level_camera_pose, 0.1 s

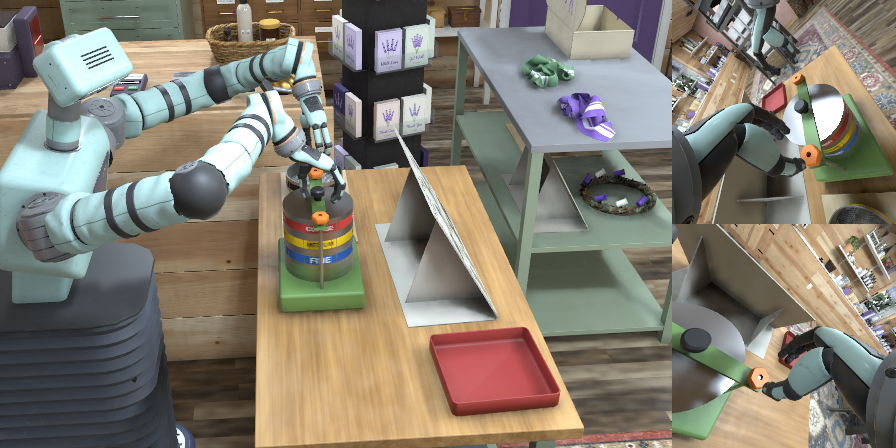R -39 793 1462, 0 100 0, 99 0 -12, 40, tips 13 13 105, 18 65 105, 3 67 105. L -54 788 1658, 0 100 0, -48 1 88, 40, tips 13 -13 105, 18 -65 105, 4 -66 105. Base. Camera 1847, 0 51 86, 100 1 0
R490698615500600500599500488040t500500500i500500500m500500500 L487697665500600500452501588040t500500500i500500500m500500500 B500500500

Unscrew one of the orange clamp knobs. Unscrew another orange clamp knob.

R490701615501600500596499473040m500499500 L486699665500600500465500594040i500501500m500501500
